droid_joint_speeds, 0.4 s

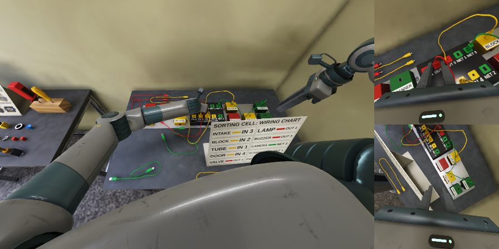R joints 110 113 -99 132 -86 89 -14, 317 -537 1095, 20 14 -97, 55 -84 -1, 28. L joints 60 -7 -95 78 -157 59 63, 614 -284 868, 53 -42 -74, -62 -79 0, 28. Torso joints 813. Base. Head -19 58. Camera 118 -26 1523, 49 -17 -85, -33 -95 0

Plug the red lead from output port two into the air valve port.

[0.00, 0.00, 0.00, 0.00, 0.00, 0.00, 0.00, 0.78, 0.22, 0.19, 0.09, 0.51, 0.34, 0.27, -0.16, 0.78, 0.000, 0.000, 0.000, 0.000, 0.00, 0.00]
